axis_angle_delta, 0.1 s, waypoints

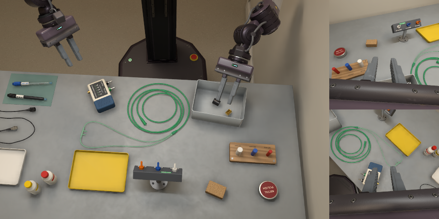R 447 -265 1066, 52 31 -80, 68 -72 16, 26. L 559 199 981, 80 -35 -48, -45 -88 -11, 26. Camera 1042 14 1950, -42 0 -91, 3 100 -2

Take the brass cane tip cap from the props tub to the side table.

right position: 1.5 1.9 -1.3; rotation: 0.43 0.72 0.55 1.6
left position: 1.6 -1.7 -1.3; rotation: 0.65 0.59 0.48 5.2
